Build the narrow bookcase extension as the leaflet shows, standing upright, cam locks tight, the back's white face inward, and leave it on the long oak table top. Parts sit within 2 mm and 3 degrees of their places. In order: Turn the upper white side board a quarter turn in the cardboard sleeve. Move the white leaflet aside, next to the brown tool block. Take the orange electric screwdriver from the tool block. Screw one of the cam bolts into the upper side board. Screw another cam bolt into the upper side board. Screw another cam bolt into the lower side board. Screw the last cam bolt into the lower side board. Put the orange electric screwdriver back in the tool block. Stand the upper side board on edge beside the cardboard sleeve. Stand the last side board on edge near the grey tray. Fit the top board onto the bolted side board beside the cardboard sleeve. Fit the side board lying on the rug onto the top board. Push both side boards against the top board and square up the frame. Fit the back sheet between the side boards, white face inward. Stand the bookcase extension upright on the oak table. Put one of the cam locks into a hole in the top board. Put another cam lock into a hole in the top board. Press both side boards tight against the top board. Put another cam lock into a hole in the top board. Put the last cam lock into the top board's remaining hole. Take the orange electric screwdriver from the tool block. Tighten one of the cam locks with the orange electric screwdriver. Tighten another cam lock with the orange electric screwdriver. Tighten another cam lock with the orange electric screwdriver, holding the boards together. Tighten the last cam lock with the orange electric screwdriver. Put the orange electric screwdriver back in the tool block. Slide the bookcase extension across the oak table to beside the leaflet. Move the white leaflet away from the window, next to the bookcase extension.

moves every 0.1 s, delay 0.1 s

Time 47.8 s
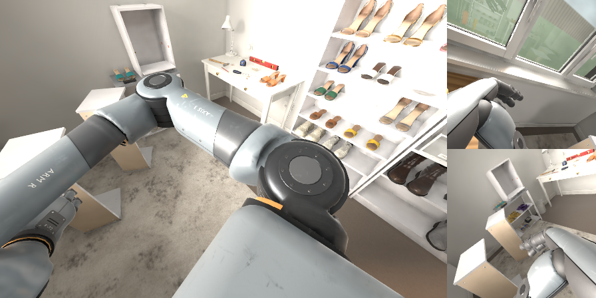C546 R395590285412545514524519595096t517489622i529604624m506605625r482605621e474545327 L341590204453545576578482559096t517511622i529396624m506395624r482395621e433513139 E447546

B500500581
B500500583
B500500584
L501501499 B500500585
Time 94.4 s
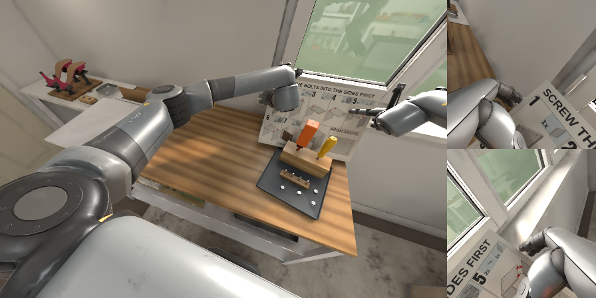C551 R643601372491554584597522496096t517489622i528600625m506605625r482605621e622545250 L561600403562554557576479439094t517511622i528406626m506395624r482395621e468563331 E523551

hold
hold
hold
hold
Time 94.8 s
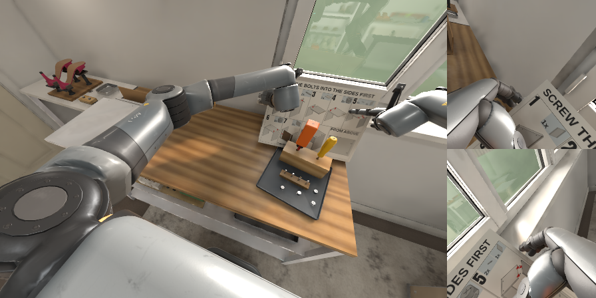C551 R643601372491554584597522496096t517489622i528600625m506605625r482605621e622545250 L561600403562554557576479439094t517511622i528406626m506395624r482395621e468563331 E523551

Li500501500
Li500500501
hold
Li500501500
Li500501499
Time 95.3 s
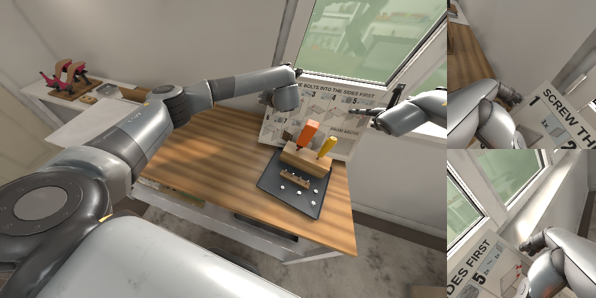C551 R643601372491554584597522496096t517489622i528600625m506605625r482605621e622545250 L561600403562554557576479439095t517511622i528404627m506395624r482395621e468563331 E523551

Li500499499
hold
Li500498500
Li500496499
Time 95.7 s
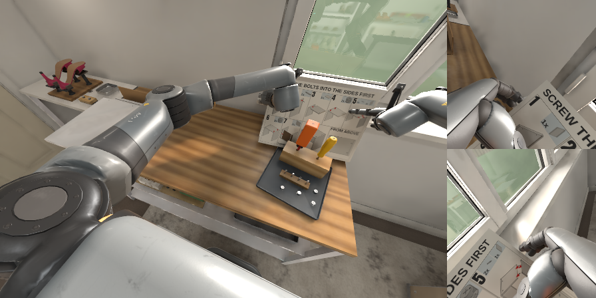C551 R643601372491554584597522496096t517489622i528600625m506605625r482605621e622545250 L561600403562554557576479439095t517511622i528404626m506395624r482395621e468563331 E523551

Li501493499
hold
Li500495499
hold
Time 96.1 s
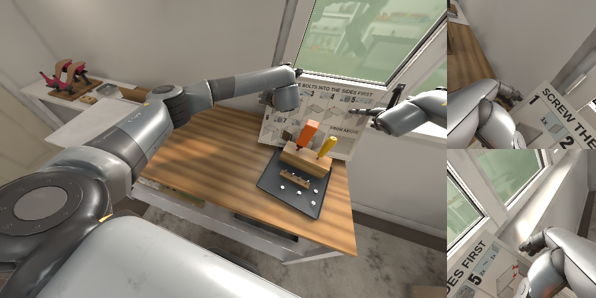C551 R643601372491554584597522496096t517489622i528600625m506605625r482605621e622545250 L561600403562554557576479439096t517511622i529396624m506395624r482395621e468563331 E523551

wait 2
R506499496t500499499i501505498m500502499r500501500 L493499501t500501500i500499500m500498500r500499500e492494502
R511496491i501506498r500502500 L486496501t500500501i500501500m500500501r500500499e485487504
R508490485 L483490495t500502499i500499499m500498500r500498500e481478505
R502483479t500499500m500501500 L484483486t500501500e481474505
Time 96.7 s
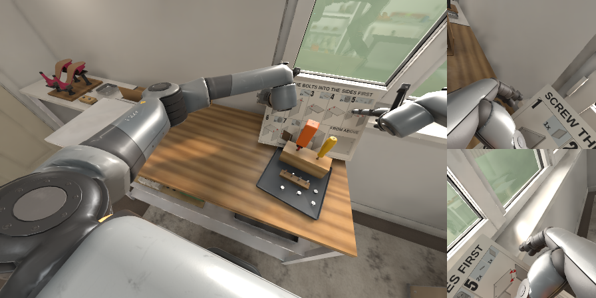C551 R646601370491554584597522496096t517488622i529601625m506606624r482606621e622545248 L558600403562554557576479438096t517512622i529396624m506394625r482395621e465561332 E523551

R497476475500500499500 L485477479e478479504
R492474473499499498500t500502501i500501500m500498500r500497500 L485475474t500497501i500498499m500503500r500503500
R484476479496495496500t500501501m500499501r500498500e503479476 L480477471500503502500
R479483485493490494500t500502501i500499500m500497500r500497500 L473484469500506504500t500495502i500501500
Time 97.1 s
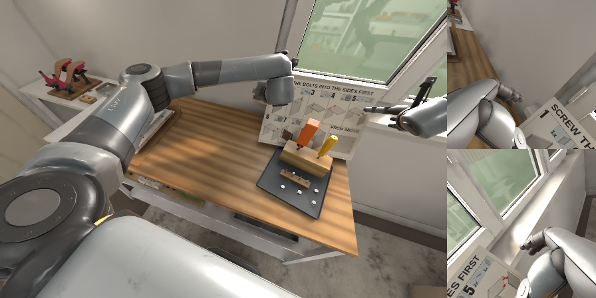C551 R645590360492554583598521496096t517487622i529604624m506607624r482607621e625538237 L551589395562554558576479438096t517512622i529399625m506393624r482394621e456551334 E523551

R476490493490487493500 L465493468501510506500t500493501i500502499m500505500r500505500
R476497498489487492500t500503501i500498501r500498500 L460501467501512508500t500492501i500504499m500508500r501507500
R477498501490487492500m500498500r500498500 L459503466501513508500t500495500i499506499m500511500r501511500
R478499501490487492500t500503501i500497500m500497500r500498500 L459503466501514508500t500494500i500503499m500506500r501506500
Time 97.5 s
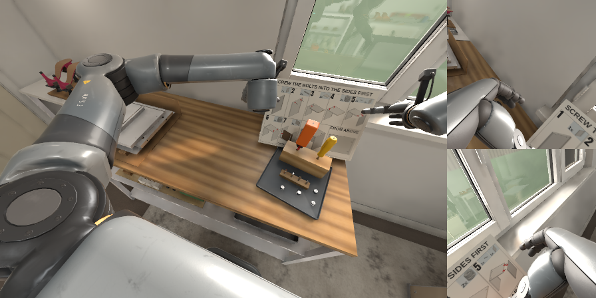C551 R635586356485566573599511511096t517489623i529603624m506604624r482604621e626534233 L537585381564558550569486429086t517504624i528404626m506400625r483400621e438546331 E523551

R477499501489486491500t500504501i500496501m500498500r500498500 L459502466501514509500t500490500i500504500m500508500r501508500
R476499501489486491500t500502500i500498500m500498500 L460502467501513509500t500489500i499506500m500507500r501506500
R476499501490487492500t500504501i500498500m500498500r500497500 L464502470500512508500t500490500i499511500m500511500r501511500
R477500502490487492500t500510502i500494501m500495500r500496500 L469503474500511507500i500505500m500502500r501506500
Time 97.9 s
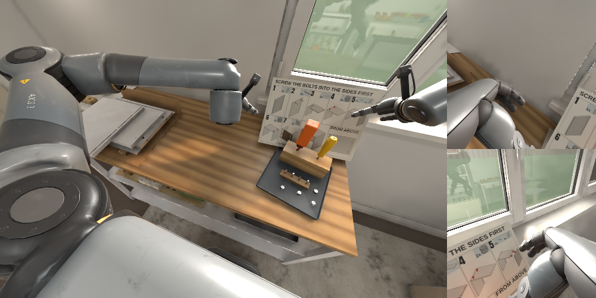C551 R625585356481579558596502529090t517494624i528600625m506601624r483601621e625532235 L520586366565565539554495416069t517495624i528409625m506410625r484410621e416539321 E523551

R478500502489486491500t500502500i500499500m500499500 L477503481500508505500t499500500i500500499m500501500r500501500
R477500502489486491500t500507501i500497501m500498501r500496500 L485502487500505503500t500497500i500503500m500505500r500503500
R477499502490487492500t500496498i500501499m500498500r500498500 L493502493500503502500i500505500m500505500r500504500
R477499502490487492500t500499500m500498500r500497500 Lm500505500
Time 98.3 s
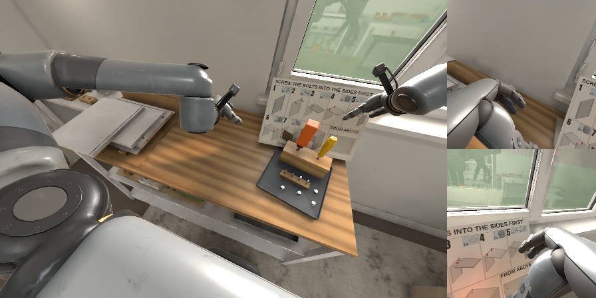C551 R615585357482590541587496549082t517499625i528596626m506599625r483597621e623530240 L509587356564570531544499410059t517490624i527415624m506415625r484415621e404534310 E523551

R477500502489487491500t500511501i500494501m500495500 L500501501t500492500i500505500
R476500502489487491500t500502500i500498500r500496500 Lt501481497i499510499m500506499
R476500501490487492500t500500499i500497500m500496500 Lt500499500i500502500m500501500
R476499501490486492500t500496498i500500499m500497500r500497500 Lt500505500i500498500
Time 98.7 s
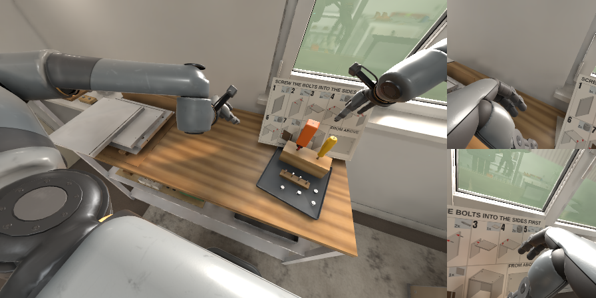C551 R605585357487597522575495565072t517505625i528593626m506594625r483594621e620528246 L508587356564571530543500410043t517481624i526423625m506420624r484419621e404534309 E523551

R476501501490487492500t500500499i500498499r500498500 L500501499
R474504502490488492500t500504500i500499500m500498500r500498500 Li500497500
R471510501492490494500t500515500i499492500m500494499e488494518
R471516501495494496500t500502500i500499500m500499500
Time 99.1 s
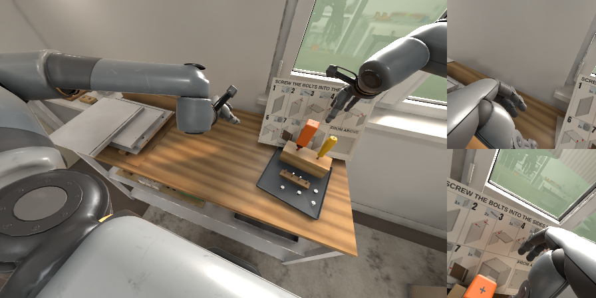C551 R594585357496600505561498580072t517502624i528591625m506591625r483591621e616527253 L508587356564571530543500410048t517485624i526421625m506420625r484419621e403534309 E523551

R477516500498497498500t500508500i500494500m500497500
R484513500t500493500i500503500m500502501
R492508499m500501500
Rm500502500
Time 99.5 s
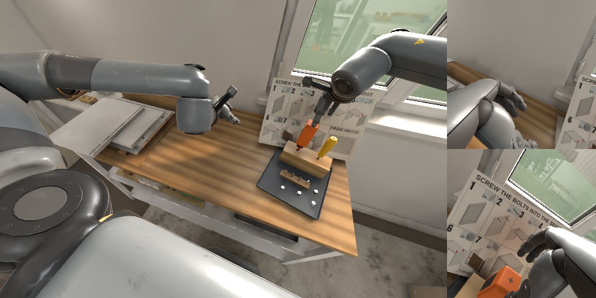C551 R584591357500600501555499583061t517510624i527587625m506588625r484590621e613527259 L509587356564571530543500410049t517486624i527421625m506420625r484419621e404534309 E523551

hold
hold
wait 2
L499502500
L498502500
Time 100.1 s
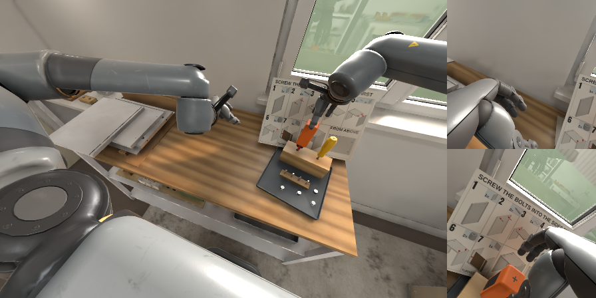C551 R583591357500600501556500583070t517504624i527590625m506590625r484590621e613527259 L508587356564571530543500410049t517486624i527421625m506420625r484419621e404534309 E523551

hold
hold
R500509499r500499500
R500519498t500502500i500499500m500499500r500497500
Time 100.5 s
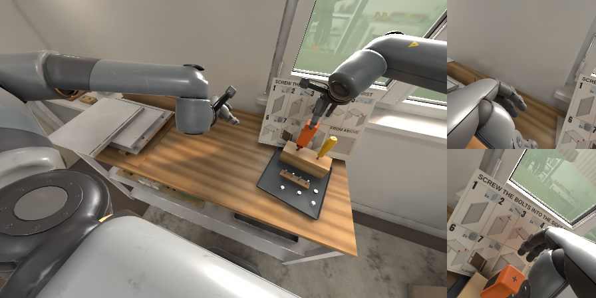C551 R583591357500600501556499583070t517504624i527590625m506590625r484590621e613527259 L508587356564571530543500410049t517486624i527421625m506420625r484419621e403534309 E523551

R500527498t500511500i500495500m500496500
R500530499t500503500i500496500r500497500
R500531500t500502500i500499500m500499500r500498500
R499530501t500507500i500495500m500496500r500498500
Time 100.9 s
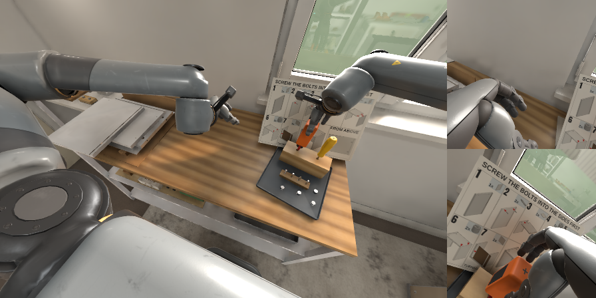C551 R583601356500600500556500583060t517510624i527586625m506587625r484588621e613531260 L508587356564571530543500410049t517486624i527421625m506420625r484419621e403534309 E523551

R500526500t500499500i500501500m500499500r500498500
R500519500t500505500i500497500m500497500
R500510500t500496500i500501500m500500499
Rm500500499
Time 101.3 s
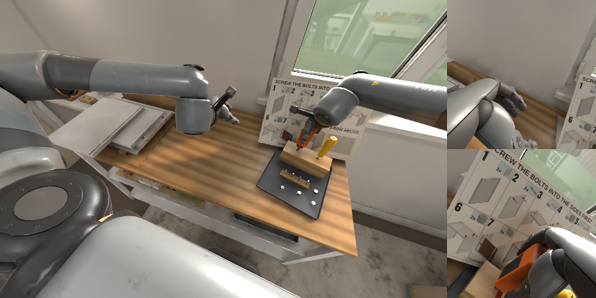C551 R583612356500600500555500583057t517511624i527585625m506585625r484585621e612535263 L508587356564571530543500410049t517486624i527421625m506420625r484419621e403534309 E523551

Rm500501500
Rt500501500i500498500m500497501r500497500
Rt500503500i500496500m500495501r500495500
Rm500495500
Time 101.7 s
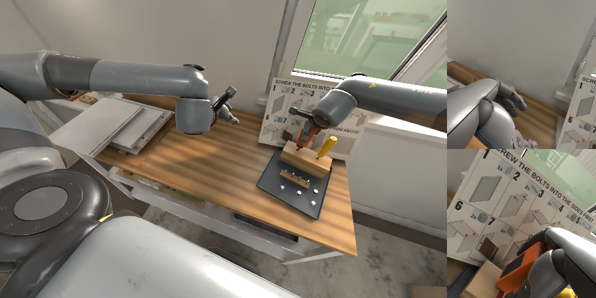C551 R583613356500600501555499583059t517509624i527585625m506585624r484585621e612536263 L508587356564571530543500410049t517486624i527421625m506420625r484419621e403534309 E523551

Ri500496500m500495500r500495500
Rt500503500i500495500m500495500r500495500
Rm500495500r500495500
Rt500503500i500495500m500495500r500495500
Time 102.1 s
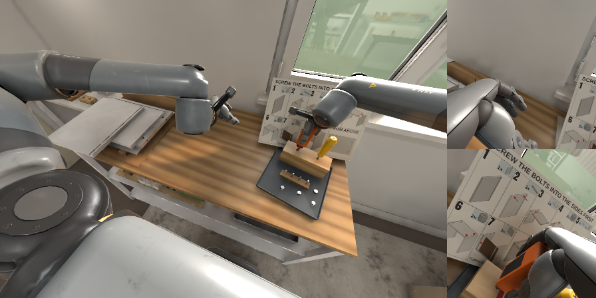C551 R583613356500600501555499583050t517512624i527580625m506578625r485579621e612536263 L508587356564571530543500410049t517486624i527421625m506420625r484419621e403534309 E523551

Rt500504500i499494500m500499500r500495500
Rt500504500i499494500r500495500
R500501499t500505500i500497500r500495500
Rt500506500i500499500r500495500
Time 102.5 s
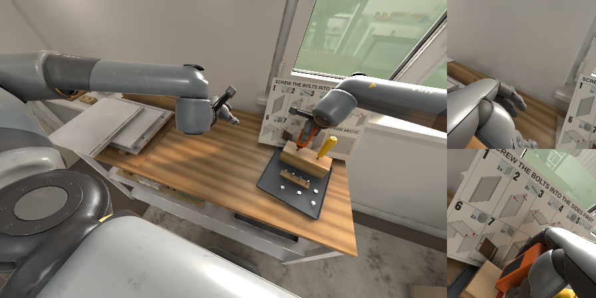C551 R583613356500600501556499583042t517516624i526574625m506575625r485572621e612536263 L508587356564571530543500410049t517486624i527421625m506420625r484419621e403534309 E523551

Rt500506499r500495500
Rt500507498i499492498m500497499r500498500
Rt501520495i499484496m500493498
Rt503532490i498477494m500489497
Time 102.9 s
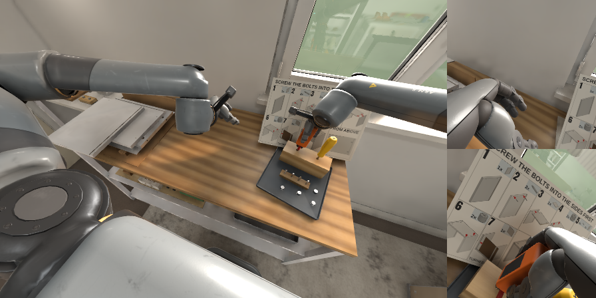C551 R583613356500600501555499583039t517520624i526575625m506576625r486567621e612536263 L508587356564571530543500410049t517486624i527421625m506420625r484419621e403534309 E523551

Rt504535488i498476493m500489497
Rt505535488m500489497r500499500
hold
hold
Ri498476493
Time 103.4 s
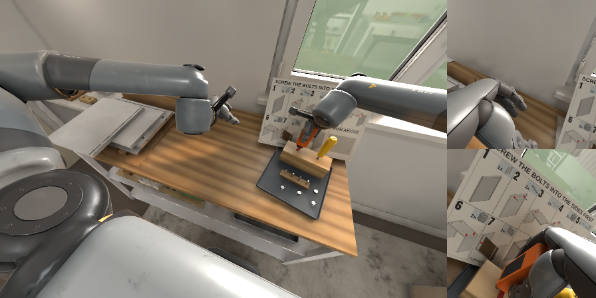C551 R583613356500600501555499583036t516521623i526573625m506574624r486567621e612536263 L508587356564571530543500410049t517486624i527421625m506420625r484419621e403534309 E523551

hold
R500499500
R500492500
R500484500
R500476499 L499501499
R500472499
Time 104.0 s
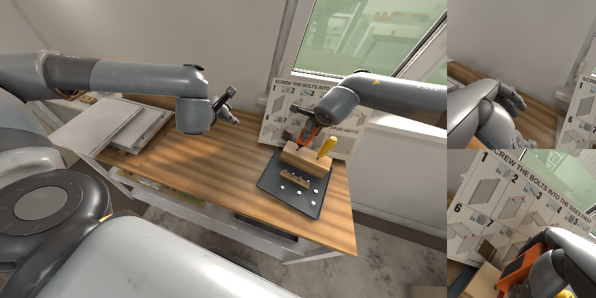C551 R583610356500600501556500583036t516521623i526573625m506574624r486566621e612534262 L508587356564571530543500410049t517486624i527421625m506420625r484419621e403534308 E523551

R499471499
R499473499
R500475496500502500500t507534488m500488497
R501478489500504500500
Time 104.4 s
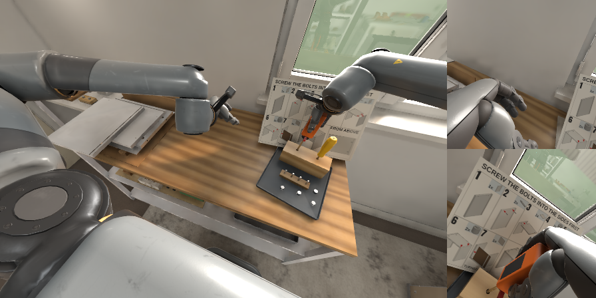C551 R583598356500600501556499583036t516521623i526573625m506574624r486566621e613530259 L508587356564571530543500410049t517486624i527421625m506420625r484419621e403534309 E523551

R502488478500509500500
R504498467500513500500
R505503461500515499500e506489482
R505504460500516499500e505489483
